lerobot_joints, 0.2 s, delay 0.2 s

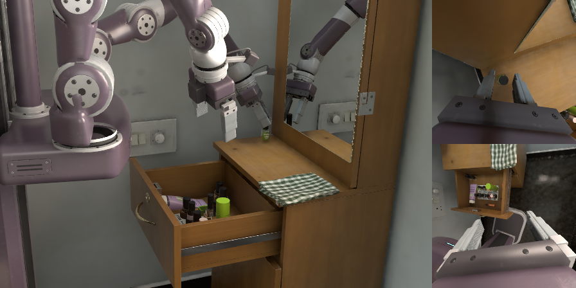R joints 4 1 6 142 45 31 115, 322 -124 943, 16 36 -92, 39 -88 -27, 94. L joints 30 72 -12 79 52 30 86, 607 402 768, 48 -19 -86, -35 -94 1, 40. Torso joints 626. Base. Camera 79 -1214 1299, 21 92 -34, 98 -21 2
{"right_j1.pos": 4.1, "right_j2.pos": 0.5, "right_j3.pos": 6.1, "right_j4.pos": 141.8, "right_j5.pos": 45.3, "right_j6.pos": 31.3, "right_j7.pos": 115.1, "right_grip.pos": 100, "left_j1.pos": 30.1, "left_j2.pos": 72.2, "left_j3.pos": -11.5, "left_j4.pos": 79.2, "left_j5.pos": 52.2, "left_j6.pos": 30.3, "left_j7.pos": 85.6, "left_grip.pos": 42, "t1.pos": 626.1, "forward.pos": 0.0, "left.pos": 0.0, "turn_left.pos": 0.0}

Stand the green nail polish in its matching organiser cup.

{"right_j1.pos": 4.1, "right_j2.pos": 0.5, "right_j3.pos": 6.1, "right_j4.pos": 141.8, "right_j5.pos": 45.3, "right_j6.pos": 31.4, "right_j7.pos": 115.1, "right_grip.pos": 100, "left_j1.pos": 30.0, "left_j2.pos": 72.4, "left_j3.pos": -11.6, "left_j4.pos": 78.9, "left_j5.pos": 51.9, "left_j6.pos": 30.4, "left_j7.pos": 86.0, "left_grip.pos": 0, "t1.pos": 626.1, "forward.pos": -0.1, "left.pos": 0.0, "turn_left.pos": 0.0}
